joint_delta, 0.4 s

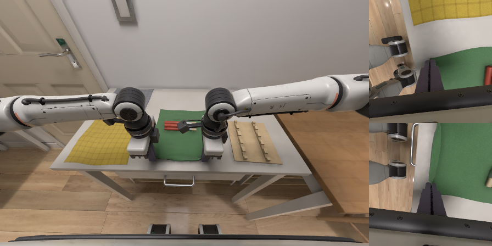R joints 95 28 -102 116 -90 79 -2, 365 -76 818, -1 1 -100, 100 -2 -1, 2. L joints 84 38 -91 120 84 -89 -9, 367 124 817, 0 0 -100, 100 -2 0, 2. Torso joints 290. Base. Head 0 48. Camera 149 0 1257, 67 0 -74, 0 -100 0

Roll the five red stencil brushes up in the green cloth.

R499502499504499500503499 L500501500504500500504498 B500500500
